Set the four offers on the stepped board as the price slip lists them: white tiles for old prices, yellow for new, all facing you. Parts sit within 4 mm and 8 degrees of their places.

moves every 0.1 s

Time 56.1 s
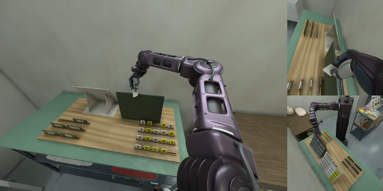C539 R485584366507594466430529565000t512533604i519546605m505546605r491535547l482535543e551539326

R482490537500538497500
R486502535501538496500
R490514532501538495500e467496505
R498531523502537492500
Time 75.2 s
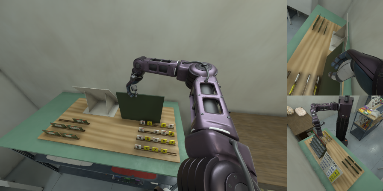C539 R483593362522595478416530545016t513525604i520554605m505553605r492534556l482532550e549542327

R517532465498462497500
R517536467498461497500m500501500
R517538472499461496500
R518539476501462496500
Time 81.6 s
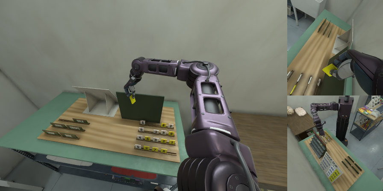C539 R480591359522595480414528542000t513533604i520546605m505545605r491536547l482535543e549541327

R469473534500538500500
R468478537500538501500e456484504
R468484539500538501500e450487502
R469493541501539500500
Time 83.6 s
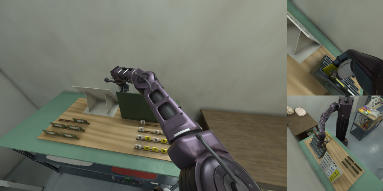C539 R459611387499596471511529595000t513533604i520546605m505545605r491536547l482535543e502551327

R500501500500500499500
R500502499
R500503498
R500504498
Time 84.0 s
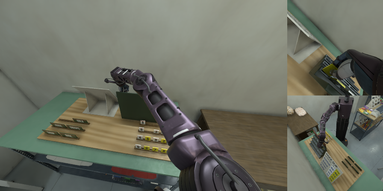C539 R459612388500596470511529595000t513533604i520546605m505545605r491536547l482535543e501552327

R500504498
R500503496
R499501494
R499500493500500500500
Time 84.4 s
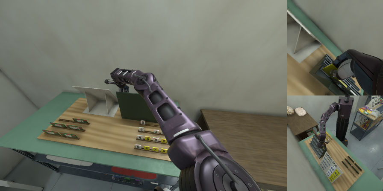C539 R459613387500596471511529595000t513533604i520546605m505545605r491536547l482535543e502552327

R499501492
R499502493
R499502494
R499501495
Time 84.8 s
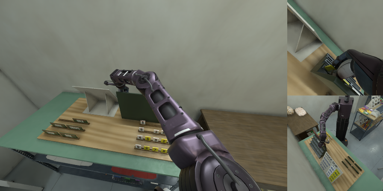C539 R459614385500596470511529595001t513532604i520546605m505545605r491536547l482535543e503551327

hold
R500500497
hold
hold
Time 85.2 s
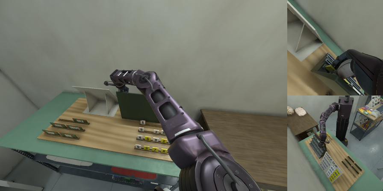C539 R459615384500596470511529595001t513532604i520545605m505545605r491536547l482535543e504551328

hold
hold
hold
R499499497
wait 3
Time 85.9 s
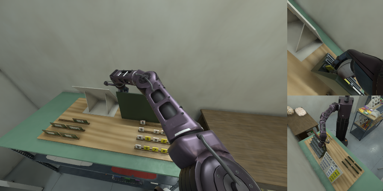C539 R459615384500596470511529595001t513532604i520545605m505545605r491536547l482535543e504551327

Rt500504499i500498499m500498499
Rt500501500i500499500m500499500
R500499498t500498500i500502500m500502500
Rt500496500i500504500m500505500
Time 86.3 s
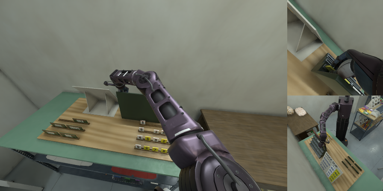C539 R459615384500596470511529595003t513530605i520546605m505545605r491536547l482535543e504551328

Rt500494500i500507500m500509500r500500501l500500501
Ri500506500r500497503l501498502
Rt500497500m500504500r500498505l500499504
Rr500499503l500499503
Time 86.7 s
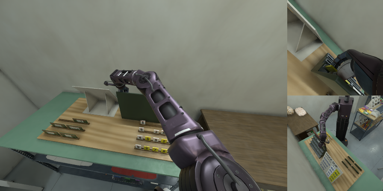C539 R459615384500595470511530595015t513526605i520553605m505554605r492534551l482533546e504551327

R500493497r500500502
R500485497r500500502l500500501
R502474498502496499500t500498500l500500501
R505464500505490498500r500500502l500500501
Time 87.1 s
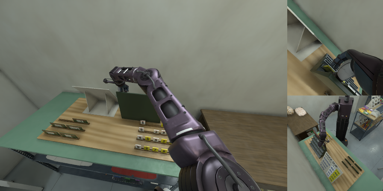C539 R459608384502596471508528595015t513526604i520553605m505554605r492534553l482533548e505548327

R510459501508482497500r500500502l500500501
R515461500511474496500l501500501
R517466498513469496500t500501500l501500501
R517472494514467496500t500501500r500500501l500500501
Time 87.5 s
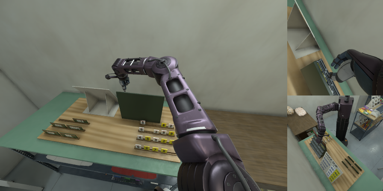C539 R465594385514598489475514596016t513524604i520553605m505554605r492534555l482533549e518538329

R516478488513466497500l500500501
R515484481512466497500
R514490473510466498500
R512496465509466498500
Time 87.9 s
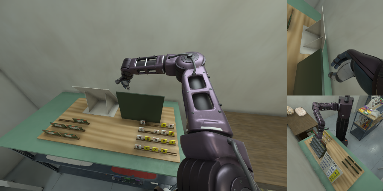C539 R471589379517598513435501576016t513525604i520553605m505554605r492534556l482533550e537533327

R511503460508465498500
R511508456507465498500e545516492
R512513455506465497500t500499500i500501500m500501500
R513516457505465497500
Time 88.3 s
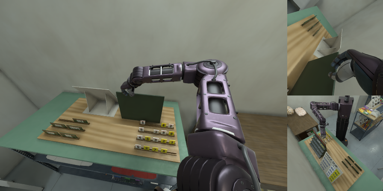C539 R475592363510595530407498538017t513525604i520554605m505554605r492534556l482533550e554538324

R514520460504464497500
R516523464503464498500
R516526469502464498500
R515528473501464498500
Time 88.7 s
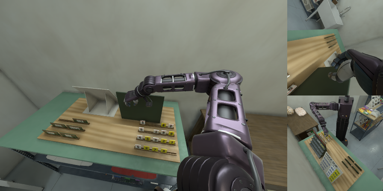C539 R481601350496593537401500490018t513524604i520554605m505555605r492534556l482533550e566546320

R510530478499464497500
R505531482498464496500
R498533485496465495500
R491535486495465493500
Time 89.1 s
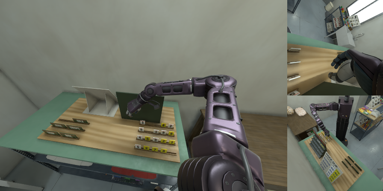C539 R482613343485595529417504445018t513524604i520554605m505555605r492534556l482533550e566551321

R482536488495465492500
R473537490495465490500
R465539491495466488500
R459542491495467486500
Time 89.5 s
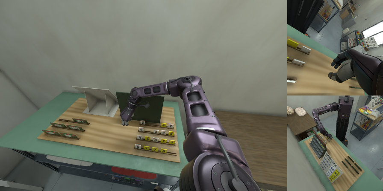C539 R473626339487598517447508416018t513524604i520554605m505555605r492534556l482533550e545556329

R458541491496471486500
R462538492498476488500e419523498
R470532493500482490500e433520492
R481525496501489494500e457516490
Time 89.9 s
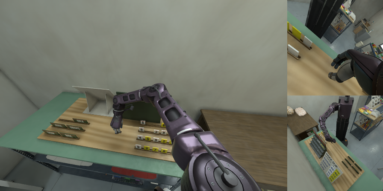C539 R459643336500600510482510402018t513524604i520554605m505555605r492534556l482533550e514566330

R491516497501495497500e478511493
R497508499
hold
hold
hold
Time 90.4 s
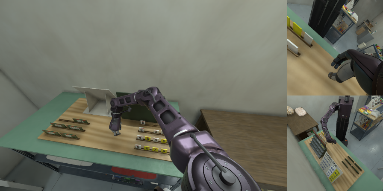C539 R457647336502599510485510402018t513524604i520554605m505555605r492534556l482533550e508569328

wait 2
R500499500
hold
R500499500
hold
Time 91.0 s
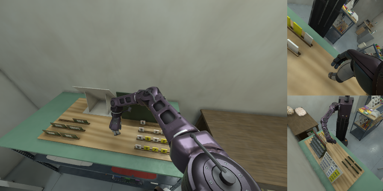C539 R457646336502599511485511402018t513524604i520554605m505555605r492534556l482533550e508569328

hold
hold
B501501500
B505505500
B511511500
